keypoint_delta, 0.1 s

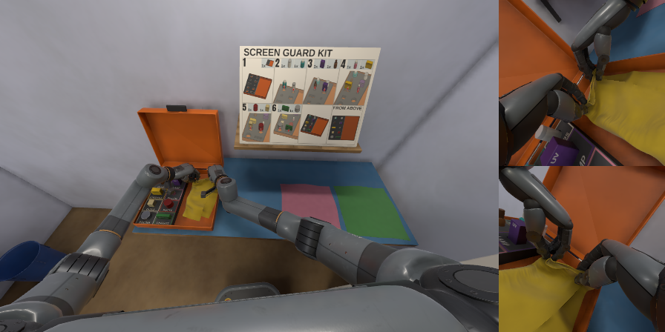R -187 674 486, -32 90 30, -26 -39 88, 0, tips 17 40 125, 24 56 126, 6 53 125, -13 51 121. L -277 677 476, 9 98 16, -63 18 -76, 0, tips 19 -48 122, 25 -64 124, 6 -49 124, -13 -55 121. Base. Head -5 50. Camera 718, 0 77 64, 100 0 0

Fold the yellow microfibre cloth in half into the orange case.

R500500500506508482495492518t500486499i501513499m500511499r499512500 L500500500489503486512496514t498521502i500498501m500486501r499490501 E501500
